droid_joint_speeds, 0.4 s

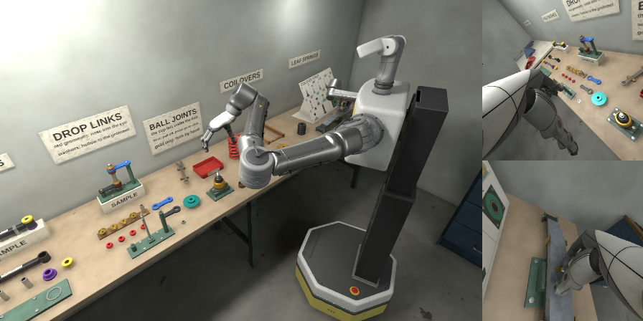R joints -16 60 11 101 34 -114 131, 285 -747 78, 1 0 -100, -73 -69 -1, 4, tips 17 36 122, 19 64 122, 7 48 68, -11 46 60. L joints 65 71 -47 128 62 -115 108, 589 342 369, 0 0 -100, -67 -74 0, 104, tips 9 10 133, 25 -112 135, 6 -113 135, -11 -113 131. Torso joints 708. Base. Camera 27 1125 987, 41 -69 -60, -88 -48 -5

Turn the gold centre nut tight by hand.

[0.04, 0.35, -0.27, -0.12, 0.66, 0.04, 0.72, 0.94, 0.000, -0.021, 0.004, -0.002, 0.019, 0.005, 0.000, 0.000, 0.000, 0.000, 0.000, 0.000, 0.00, 0.00, 0.00, 0.00, 0.00, 0.00, 0.00, 0.00, 0.000, 0.000, 0.000, 0.000, 0.000, 0.000, 0.000, 0.000, 0.000, 0.000, 0.000, 0.000, 0.000, 0.000, 0.000, 0.002]
